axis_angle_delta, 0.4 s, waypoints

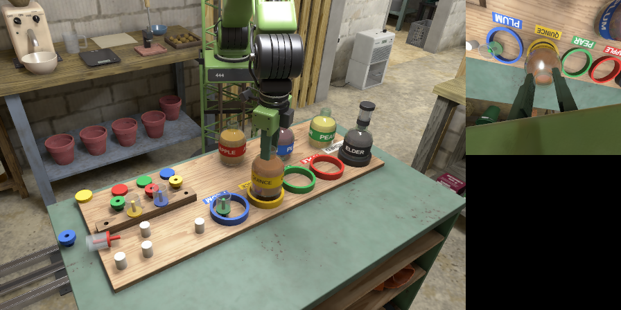R 949 13 149, -1 1 -100, -83 55 1, 32. Base. Camera 1640 -140 638, -81 8 -58, 8 100 2

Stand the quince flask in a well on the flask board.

position: -0.1 -0.1 -0.3; rotation: -0.12 -0.16 -0.98 0.1; gripper: 0.0
base: 0.0 0.0 0.0
